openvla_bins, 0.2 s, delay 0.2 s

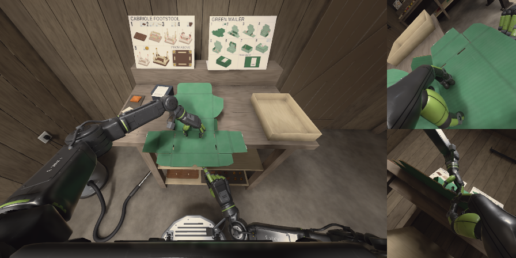R 72 231 619, -31 -24 92, -20 -93 -31, 0, tips 32 78 94, 28 109 121, 5 41 64, -10 38 59, -22 37 55. L 0 31 680, 1 65 76, -100 0 1, 57, tips 15 -11 124, 24 -83 125, 6 -82 125, -10 -40 66, -22 -39 59. Base. Head 0 49. Camera 1409, 0 -66 -75

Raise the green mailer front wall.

129 111 115 114 132 124 0 128 128 128 129 128 128 128 128 128 128 128 128 128 128 128 128 128 127 128 128 128 142 128 128 128 128 128 128 128 128 128 128 128 128 128 128 128 128 128 128 128 128
